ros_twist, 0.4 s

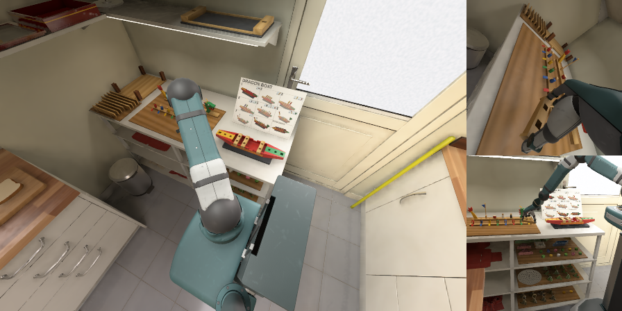R 528 -450 902, -9 -14 -99, 85 -53 0, 63, tips 15 -5 124, 15 100 126, 6 45 63. Base. Head -65 55. Camera -29 107 1671, 24 -52 -82, -91 -42 0

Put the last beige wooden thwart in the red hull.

twist: {linear: {x: -0.182, y: -0.025, z: 0.109}, angular: {x: 0.03, y: -0.04, z: -0.32}}
gripper: {position: 0.048}
thumb: {thumb_x: 0.000, thumb_y: 0.000, thumb_z: 0.000}
index: {index_x: 0.000, index_y: 0.000, index_z: 0.000}
middle: {middle_x: 0.000, middle_y: 0.000, middle_z: 0.000}
cmd_vel: {linear: {x: 0.000, y: 0.000}, angular: {z: 0.000}}
head: {pan: 0.00, tilt: 0.00}
